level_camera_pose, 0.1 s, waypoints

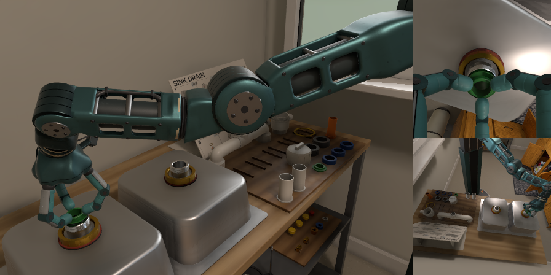R -267 389 497, 0 100 0, 67 0 -74, 26, tips 0 -22 136, 18 11 136, -18 11 136. Base. Camera 553, -2 43 90, 100 4 0
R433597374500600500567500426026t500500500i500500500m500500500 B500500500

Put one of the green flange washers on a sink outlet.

R433598374500600500567500426012t500502499i497498498m503498498
